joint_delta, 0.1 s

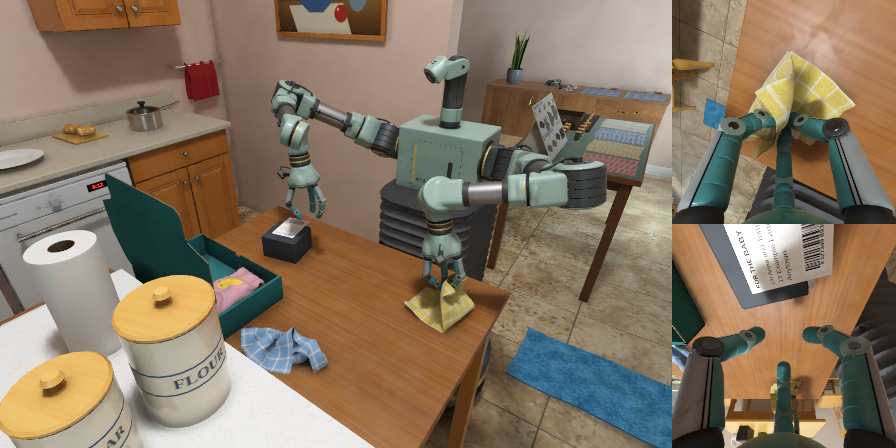R joints 131 50 -125 113 -85 84 57, 438 -237 156, 1 18 -98, -86 50 9, 49, tips 0 -33 147, 28 16 146, -28 16 146. L joints 111 36 -110 118 -117 106 7, 435 201 84, 3 22 -98, 80 -60 -11, 5, tips 0 10 145, 10 -6 144, -8 -4 144. Torso joints 253. Base. Camera 1215 463 710, -69 -53 -50, -61 80 -1

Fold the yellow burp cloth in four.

R504505498498499506492501t500500500i500500500m500500500 L501445481495481526531495t500491495i487508492m512507492 B500500500
